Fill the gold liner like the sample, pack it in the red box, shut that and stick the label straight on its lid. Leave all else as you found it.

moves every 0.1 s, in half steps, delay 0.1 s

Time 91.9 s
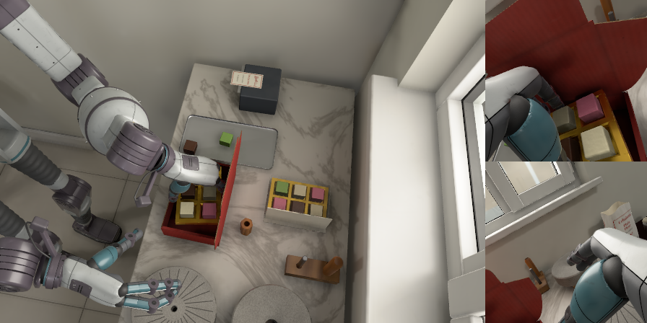C563 R466709295570550550563489423119t521486652i530630654m506630655e302724294 L486729341501600500402501481074t521509652i522384656m509444578e400725422

Li500506501
hold
Li500505500
hold
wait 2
Li500506501
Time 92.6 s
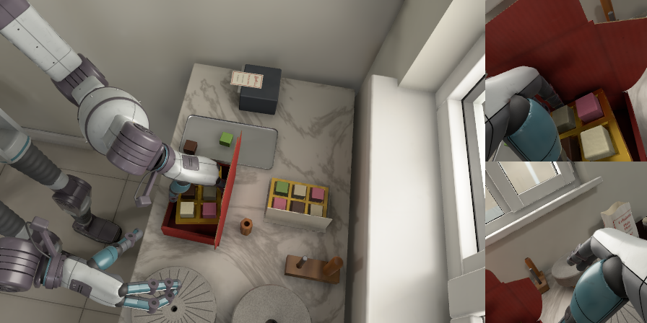C563 R466709295570550550563489423119t521486652i530630654m506630655e302724294 L486729341501600500402501481074t521508653i522383655m509444578e400725422

Li500507501
Li500508501
Li500509502
Li500509502
hold
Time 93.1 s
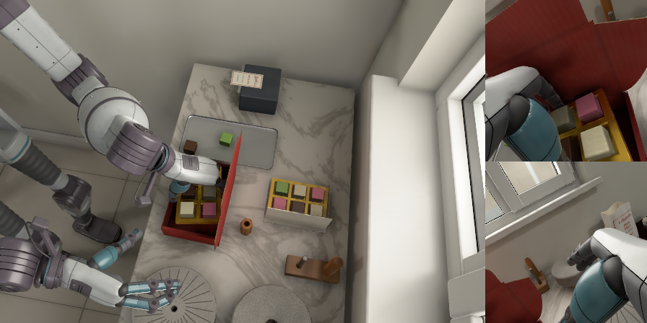C563 R466709295570550550563489423119t521486652i530630654m506630655e302724294 L486729341501600500402501481074t521508653i521384656m509444578e400725422

Li500509501
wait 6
Li501508501
hold
hold
hold
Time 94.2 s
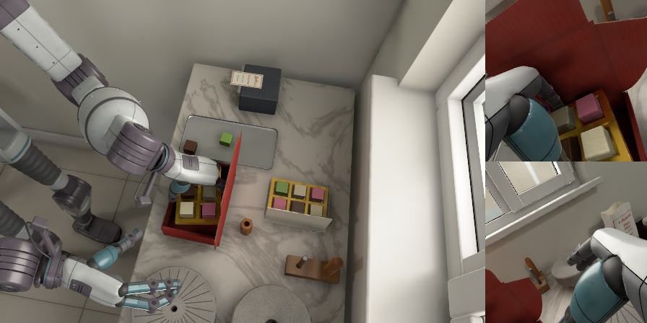C563 R466709295570550550563489423119t521486652i530630654m506630655e302724294 L486729341501600500402501481075t521509652i522384656m509444578e400725422

hold
hold
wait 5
L502498502500504500500t500492502i500504501m500502514
L504500502500506500500t501488503m500502512
L504506502t501483503i500509501m500500505
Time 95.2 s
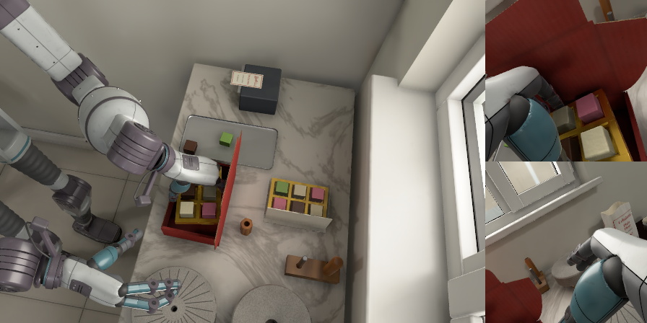C563 R466709295570550550563489423119t521486652i530630654m506630655e302724294 L487729342501600500401501483073t521507653i522382656m509446588e401725423

L502512500i500512501m500500496
L500518500t500487502i501513502m500500496
L498526500i501513502m500500496
L498538500m500500496
L500548500e485502515
